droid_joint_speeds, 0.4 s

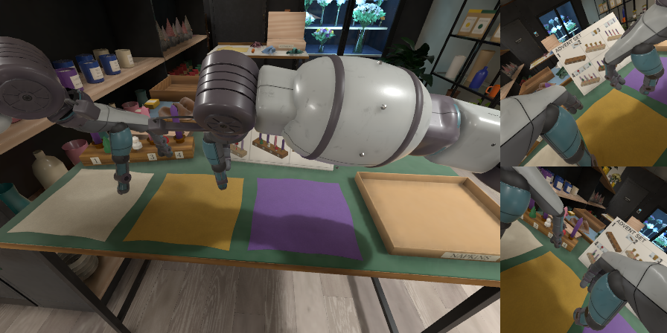R joints 123 25 -80 119 55 -92 78, 660 101 126, 1 0 -100, 98 22 1, 44, tips 21 25 153, 30 90 155, 5 90 154. L joints 94 69 -43 127 72 -79 38, 652 272 141, -3 -7 -100, -97 26 1, 119, tips 21 13 152, 30 -130 154, 6 -130 154. Torso joints 284. Base. Head 4 37. Camera 264 6 447, 80 6 -60, 7 -100 0

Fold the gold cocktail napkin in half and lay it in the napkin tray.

[0.01, 0.00, 0.00, 0.00, 0.00, 0.00, 0.00, 0.63, 0.000, 0.000, 0.000, 0.000, 0.000, 0.000, 0.000, 0.000, 0.000, 0.34, 0.06, -0.41, 0.00, -0.03, 0.06, 0.12, 0.00, 0.000, 0.000, 0.000, 0.000, 0.000, 0.000, 0.000, 0.000, 0.000, -0.003, 0.000, 0.000, 0.000, 0.00, 0.00]
